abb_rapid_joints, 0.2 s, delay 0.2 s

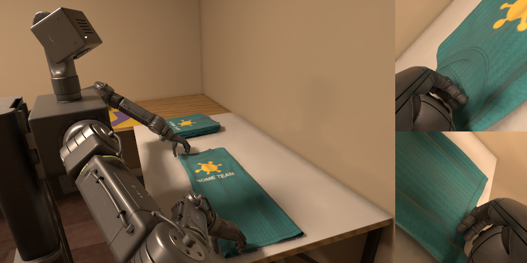R joints 34 81 -77 139 9 -66 92, 362 -286 23, 4 -1 -100, 98 -20 4, 49, tips 13 8 105, 18 71 106, 3 69 106, -12 68 103, -25 70 93. L joints 87 73 -120 108 38 -28 58, 496 333 23, 5 0 -100, -98 19 -5, 47, tips 13 -8 105, 18 -68 106, 4 -69 106, -12 -69 103, -25 -71 93. Torso joints 732. Base. Camera 57 -748 601, 41 83 -37, 89 -46 -5
T_ROB_R: MoveAbsJ [34.1,80.7,-76.8,138.9,8.7,-66.0,92.3], vmax, fine, tool0;
T_ROB_R: g_MoveTo 49.2;
T_ROB_R: Set_thumb [13.0,8.4,105.0];
T_ROB_R: Set_index [18.1,71.4,105.5];
T_ROB_R: Set_middle [3.3,69.1,105.6];
T_ROB_R: Set_ring [-11.5,68.4,103.1];
T_ROB_R: Set_little [-25.1,70.0,92.8];
T_ROB_L: MoveAbsJ [86.7,73.1,-120.0,107.9,37.9,-28.1,57.7], vmax, fine, tool0;
T_ROB_L: g_MoveTo 47.3;
T_ROB_L: Set_thumb [12.5,-8.4,104.9];
T_ROB_L: Set_index [18.0,-67.7,105.9];
T_ROB_L: Set_middle [3.6,-68.9,105.6];
T_ROB_L: Set_ring [-11.5,-68.9,103.4];
T_ROB_L: Set_little [-25.2,-70.7,93.1];
Set_torso [731.8];
Set_base [0.0,0.0,0.0];

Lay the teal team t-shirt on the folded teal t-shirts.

T_ROB_R: MoveAbsJ [33.4,80.8,-77.2,139.8,6.9,-66.4,92.9], vmax, fine, tool0;
T_ROB_R: g_MoveTo 52.4;
T_ROB_R: Set_thumb [12.8,7.0,104.4];
T_ROB_R: Set_index [17.8,72.1,104.8];
T_ROB_R: Set_middle [3.2,71.6,105.2];
T_ROB_R: Set_ring [-10.4,71.4,102.1];
T_ROB_R: Set_little [-23.4,74.6,92.2];
T_ROB_L: MoveAbsJ [85.3,74.5,-118.9,109.4,34.4,-27.8,60.1], vmax, fine, tool0;
T_ROB_L: g_MoveTo 54.0;
T_ROB_L: Set_thumb [12.8,-5.8,104.3];
T_ROB_L: Set_index [17.2,-72.2,105.4];
T_ROB_L: Set_middle [2.9,-71.9,105.1];
T_ROB_L: Set_ring [-10.0,-72.4,101.7];
T_ROB_L: Set_little [-22.7,-72.4,92.0];
